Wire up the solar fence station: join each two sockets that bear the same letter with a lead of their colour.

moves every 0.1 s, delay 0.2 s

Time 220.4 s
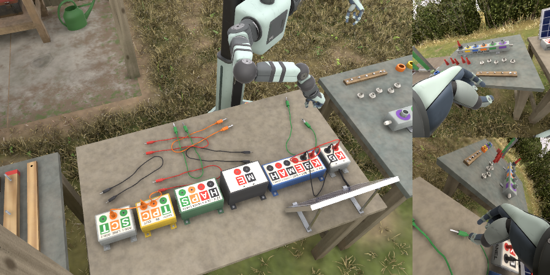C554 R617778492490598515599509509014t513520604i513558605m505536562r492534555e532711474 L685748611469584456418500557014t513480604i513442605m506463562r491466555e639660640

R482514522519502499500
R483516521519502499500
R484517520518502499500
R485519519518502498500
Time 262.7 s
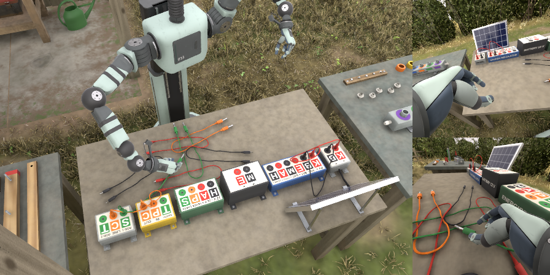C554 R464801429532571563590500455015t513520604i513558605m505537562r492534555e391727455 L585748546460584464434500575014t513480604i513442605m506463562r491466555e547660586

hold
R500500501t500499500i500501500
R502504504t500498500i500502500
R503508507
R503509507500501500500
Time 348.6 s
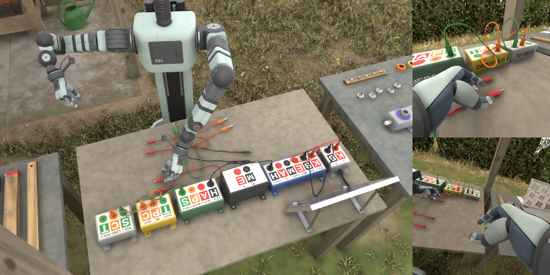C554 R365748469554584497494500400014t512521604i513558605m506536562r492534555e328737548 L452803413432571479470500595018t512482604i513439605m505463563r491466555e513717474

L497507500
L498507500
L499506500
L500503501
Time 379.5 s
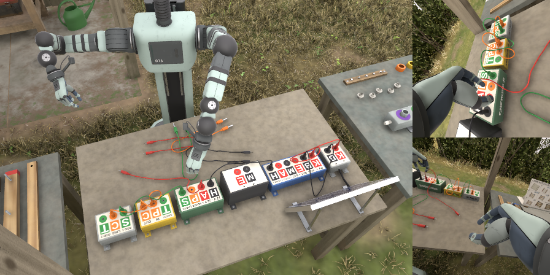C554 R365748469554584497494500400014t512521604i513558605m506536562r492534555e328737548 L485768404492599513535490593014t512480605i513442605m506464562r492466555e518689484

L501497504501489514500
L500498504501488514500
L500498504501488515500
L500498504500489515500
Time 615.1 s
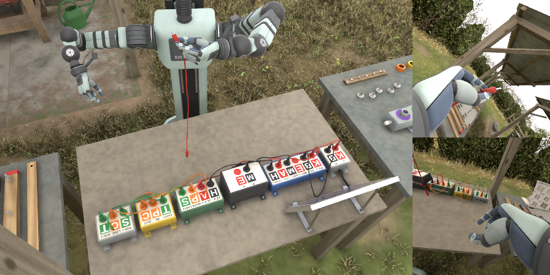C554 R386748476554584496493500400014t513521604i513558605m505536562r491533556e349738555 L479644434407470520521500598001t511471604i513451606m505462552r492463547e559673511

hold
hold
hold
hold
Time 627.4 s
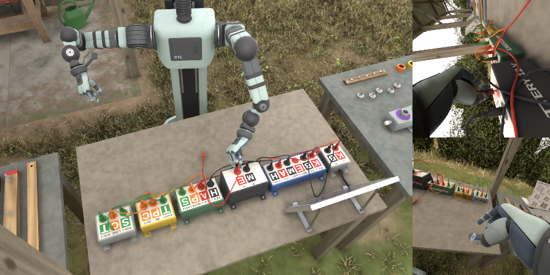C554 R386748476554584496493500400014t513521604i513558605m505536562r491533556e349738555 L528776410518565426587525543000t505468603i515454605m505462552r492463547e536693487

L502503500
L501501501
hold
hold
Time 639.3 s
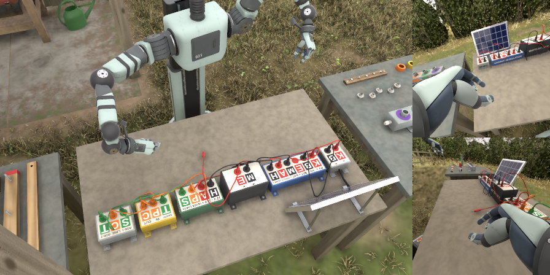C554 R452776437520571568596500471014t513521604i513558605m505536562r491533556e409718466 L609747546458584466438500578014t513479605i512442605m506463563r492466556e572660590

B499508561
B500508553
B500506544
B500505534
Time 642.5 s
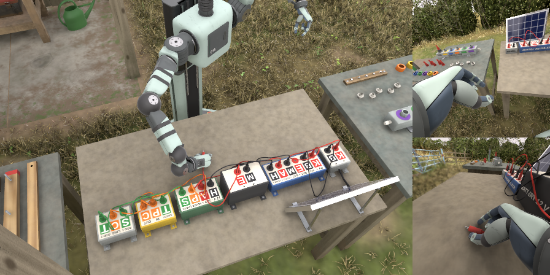C554 R495807441500571570600500500014t513521604i513558605m505536562r491533556e443732453 L615747587469584456418500557014t513479605i512442605m506463563r492466556e568660616

hold
R500501500500499500500t500503500i500498500
R499503499t500504500i500496500
R500504499500499499500t500504500
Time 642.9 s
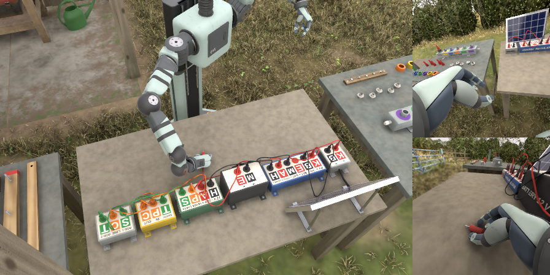C554 R495807441499571570600500501013t513521604i513558605m505536562r491533556e444732453 L615747587469584456418500557014t513479605i512442605m506463563r492466556e568660616

R499503500500499499500t500504500i500496500
R499502500i500496500
Rt498504500i500496500
R499502501t498504500i500495500
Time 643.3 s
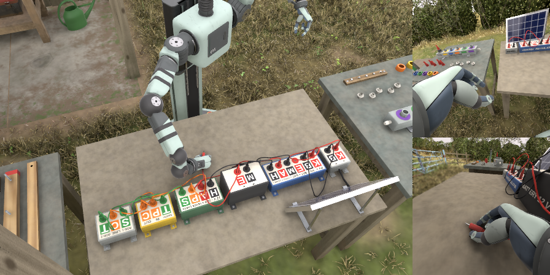C554 R495808441499571570600499502007t514525604i513554605m505536562r491533555e446733453 L615747587469584456418500557014t513479605i512442605m506463563r492466556e568660616

Rt498504500i500495500
Rt499505500i501494500
Rt499505500i501493500
Rt499504499i501494499
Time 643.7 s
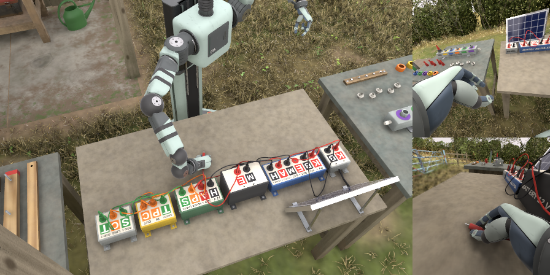C554 R495808441499571570600499502003t514528605i513551606m505536562r491533555e446733453 L615747587469584456418500557014t513479605i512442605m506463563r492466556e568660616

R498502502t499511496i501487495m500500498r500501498
R498500502t500518493i503481492m500500497r500500497
R498497502t500519493i503480492
R499494501i503481492m500500497r500500498
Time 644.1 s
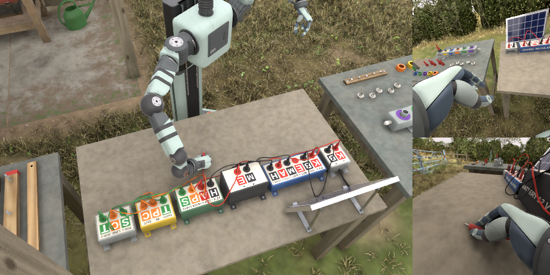C554 R495808441499571570600499502001t514529605i514549606m505536561r491534554e446733453 L615747587469584456418500557014t513479605i512442605m506463563r492466556e568660616

R500493501t501513495i499486494m500500497r500500498
R500495501t503509497i498491496r500500498
Rm500500497r500500498
Rt503510497r500500498
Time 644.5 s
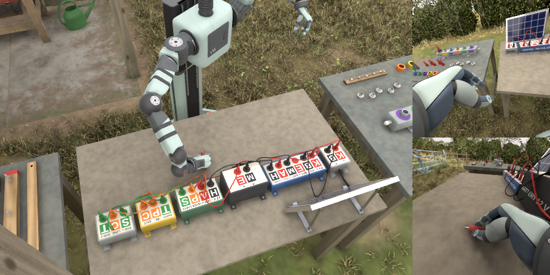C554 R495806441499571570600499502001t510529605i514548606m505536557r491534551e445732453 L615747587469584456418500557014t513479605i512442605m506463563r492466556e568660616

Rm500500497r500501498
hold
hold
R500491500t503513496i502487496m500501499r500501499
R500482499t503514496
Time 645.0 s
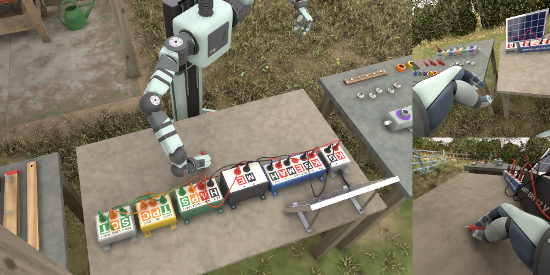C554 R495806441499571570600499502001t511528605i514549606m505536554r491535549e445732453 L615747587469584456418500557014t513479605i512442605m506463563r492466556e568660616

R500476499498499500500m500501499r500501499
R500473499497499500500i501486495r500501499
R501467498494499499500
R502462498492499499500e488487505
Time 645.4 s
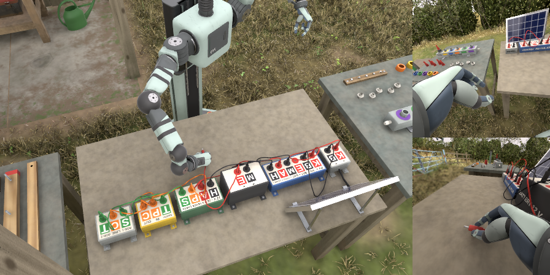C554 R495799440499572569600499503001t511529605i514549606m505537553r491536548e442727453 L615747587469584456418500557014t513479605i512442605m506463563r492466556e568660616

R503455498491498499500t503515495i503485494
R504450497490498499500t503518494i503483493
R505447497489498499500t503521492i504480491
R506446497488498499500t504523491i504478490e495476506
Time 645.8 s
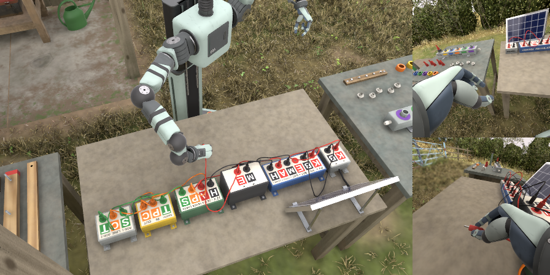C554 R496782438499580560600498505002t511529605i514548606m505538553r491536547e436720456 L615747587469584456418500557014t513479605i512442605m506463563r492466556e568660616

R507446497489498499500t504525489i505476488e498473505
R508445498489498499500t505527488i505474487e502471505
R510446498489498499500e504469506
R511447498488498498500e505464509
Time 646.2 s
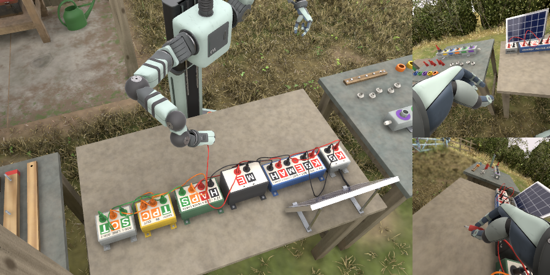C554 R499759436499589546600497508001t511529605i513548606m505538553r491536547e435710458 L615747587469584456418500557014t513479605i512442605m506463563r492466556e568660616

R513448498489498498500t504520492i503481491r500500499e508462511
R516448498489498498500t503514496i502487495
R519449499489498498500
R522451499488498498500
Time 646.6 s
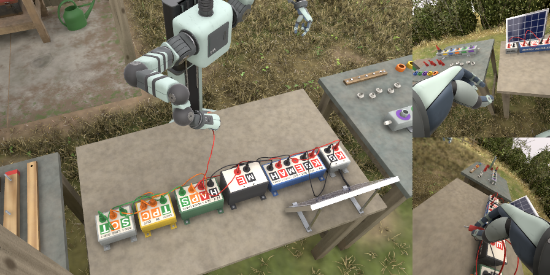C554 R504737435500595531599496511001t511529605i515548606m505538553r491536547e438694462 L615747587469584456418500557014t513479605i512442605m506463563r492466556e568660616

R527455499489498498500
R533459500489498497500
R540468501489498497500
R545477501489498497500
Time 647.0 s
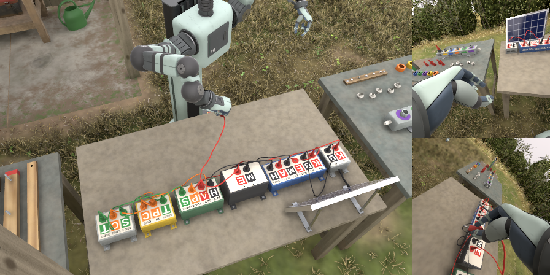C554 R515717433502599514599496515001t511529605i514548606m505538553r491536546e448682467 L615747587469584456418500557014t513479605i512442605m506463563r492466556e568660616

R548491502489499497500
R549503503489499497500t504517494i502484494
R548515503489498496500t504520493i502482492
R545523504489498496500t505522491i502480490
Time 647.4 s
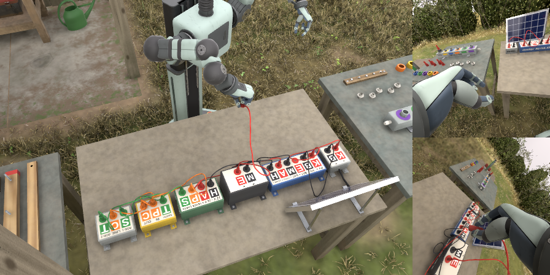C554 R535709433506600498598495518001t511529605i515548606m505538553r491536546e459678467 L615747587469584456418500557014t513479605i512442605m506463563r492466556e568660616

R542529504489498496500t505524490i501477488
R539533503489499496500t507526488i502476487
R536537503489499496500t508526488i503475487e516517488
R534539504489498496500
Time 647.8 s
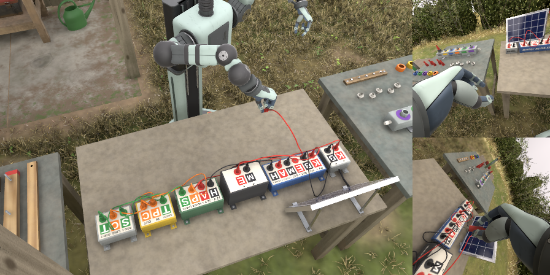C554 R555719433510598482598494521000t509530605i515547606m505538553r491536546e467683463 L615747587469584456418500557014t513479605i512442605m506463563r492466556e568660616

R532540503489498496500t509527488
R530541502489498496500
R529543502489499496500
R528544502489499495500
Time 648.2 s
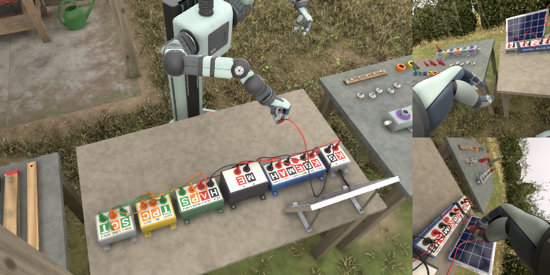C554 R570736433515593466597493524000t509530605i514547606m505538553r491536546e474689459 L615747587469584456418500557014t513479605i512442605m506463563r492466556e568660616

R526545501489499495500
R524546500489498496500e524526495
R522546499490498496500e523530495
R521547498490499495500
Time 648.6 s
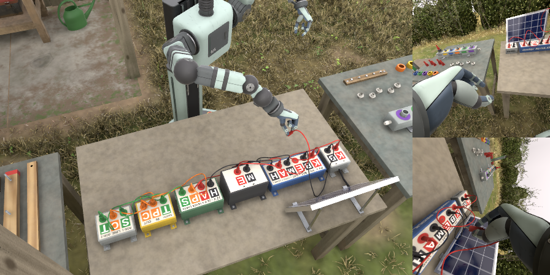C554 R583755433521585452596492527000t510529605i514547606m505538553r491536546e485698457 L615747587469584456418500557014t513479605i512442605m506463563r492466556e568660616

R519546498490499495500t509525489i504477489
R517544498491499496500t509527487i505475487
R513536497494499497500t508524490i504478490
R509527497497500498500t505526488i504476488
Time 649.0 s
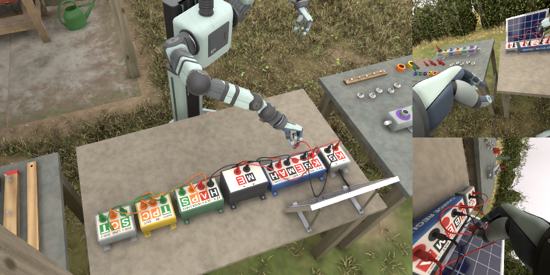C554 R592776431526576440595491530001t512529605i514548606m505538553r491536546e495711457 L615747587469584456418500557014t513479605i512442605m506463563r492466556e568660616

R503514498t501519493i503482493
R500504500t498512496i502487495
Ri501486494
Ri499485494
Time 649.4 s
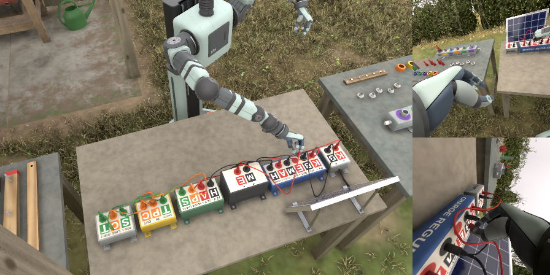C554 R596785430528572437595490531001t516530605i517549606m505538553r491536546e499716458 L615747587469584456418500557014t513479605i512442605m506463563r492466556e568660616

hold
hold
R498499499
hold
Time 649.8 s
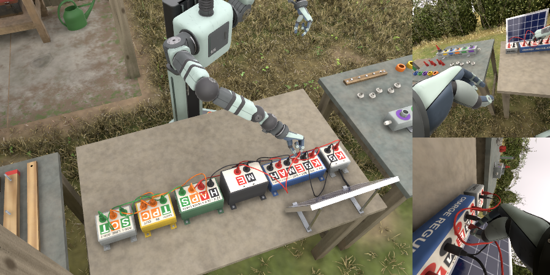C554 R596785430528572437595490531001t515529605i513549606m505538553r491536546e499717458 L615747587469584456418500557014t513479605i512442605m506463563r492466556e568660616

Rt499513496
R499499500
hold
hold
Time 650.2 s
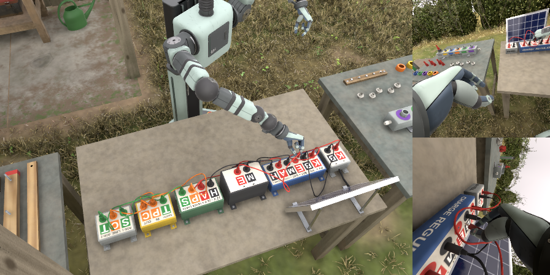C554 R596785430528572437595490531001t514529605i513549606m505538553r491536546e498717458 L615747587469584456418500557014t513479605i512442605m506463563r492466556e568660616

hold
Rt499514496
hold
hold
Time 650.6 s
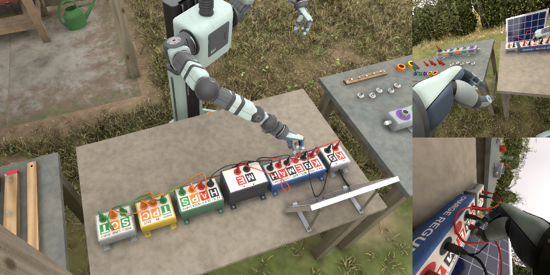C554 R596785430528572437595490531001t514529605i513548606m505538553r491536546e498717458 L615747587469584456418500557014t513479605i512442605m506463563r492466556e568660616

hold
hold
hold
hold
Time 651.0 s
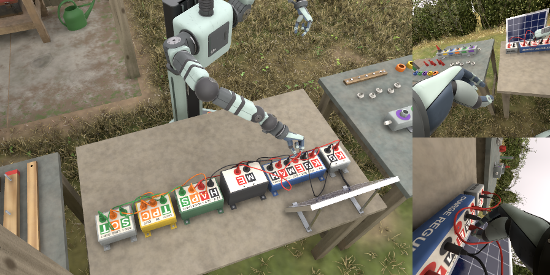C554 R596785430528572437595490531001t512529605i513548606m505538553r491536546e499717458 L615747587469584456418500557014t513479605i512442605m506463563r492466556e568660616

Rt500514495
hold
R498500500498500501500
R497502500494500504500
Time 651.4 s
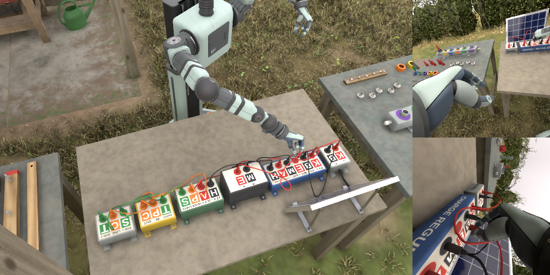C554 R596785430528572437595490531001t512529605i513548606m505538553r491536546e499717458 L615747587469584456418500557014t513479605i512442605m506463563r492466556e568660616

R496503500492500506500
R496504500491500506500
R497502499493500504500
R498501500
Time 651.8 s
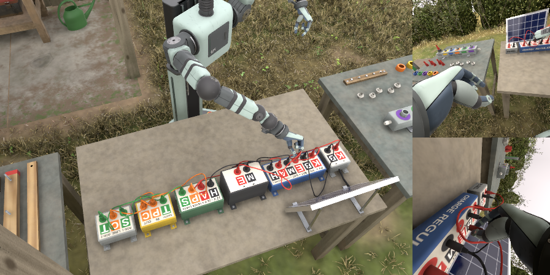C554 R595786429523568431595499531001t511529605i513548606m505538553r491536546e501715459 L615747587469584456418500557014t513479605i512442605m506463563r492466556e568660616

R498500500499500501500
Re500505499
hold
hold
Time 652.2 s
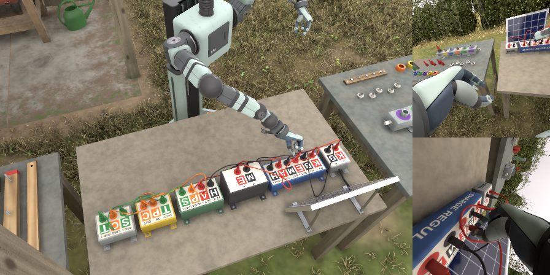C554 R595787429521566428595504531001t511529605i513548606m505538553r491536546e502715460 L615747587469584456418500557014t513479605i512442605m506463563r492466556e568660616

hold
Rt500513495
hold
hold
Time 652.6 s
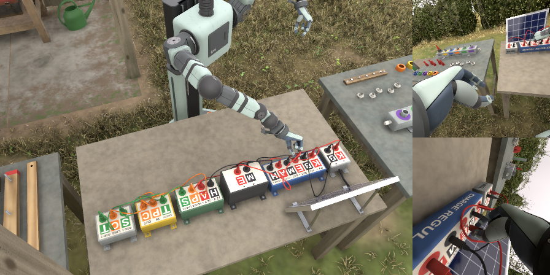C554 R594787429521566428595504531001t511529605i513548606m505538553r491536546e501716460 L615747587469584456418500557014t513479605i512442605m506463563r492466556e568660616

hold
hold
hold
hold
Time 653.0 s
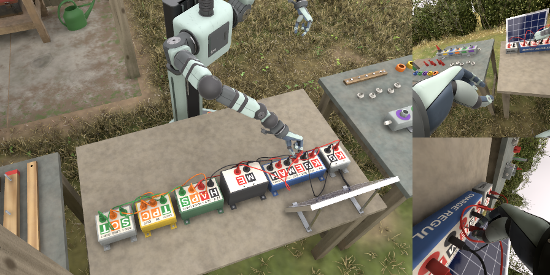C554 R594787429521566428595504531001t510529605i513548606m505538553r491536546e501716460 L615747587469584456418500557014t513479605i512442605m506463563r492466556e568660616

hold
hold
hold
hold
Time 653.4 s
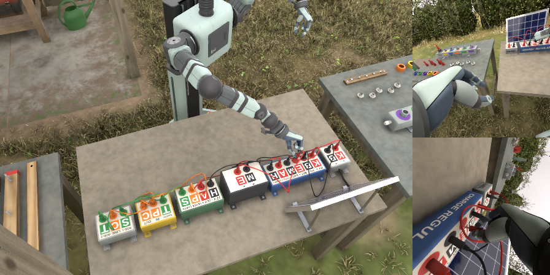C554 R595787429521566428595504531001t510529604i513548606m505538553r491536546e501716460 L615747587469584456418500557014t513479605i512442605m506463563r492466556e568660616

hold
hold
R498499502501500497500
R498498504502500494500t503513496
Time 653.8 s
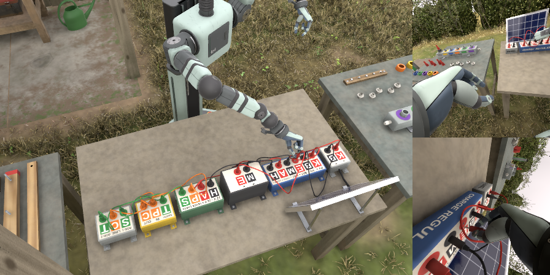C554 R595787429521566428595504531001t509529604i513548606m505538553r491536546e501716460 L615747587469584456418500557014t513479605i512442605m506463563r492466556e568660616

R497500503
R498501500
R499504500
R499505501t502512496i502487495
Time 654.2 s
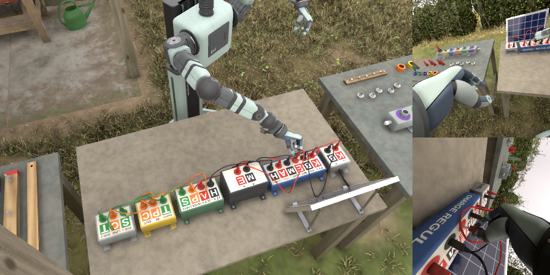C554 R594787430525566429595498531001t510529605i513548606m505538553r491536546e500717459 L615747587469584456418500557014t513479605i512442605m506463563r492466556e568660616

hold
hold
Rt503512496
hold
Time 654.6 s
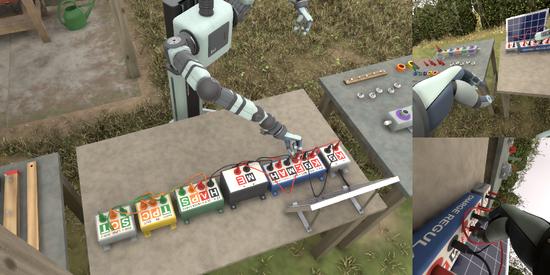C554 R594789430525566429595498531001t510529604i513548606m505538553r491536546e500717459 L615747587469584456418500557014t513479605i512442605m506463563r492466556e568660616

hold
R499498500
R499495500500500499500t504516495i503484494
R499495499502500496500t504514496i503486495
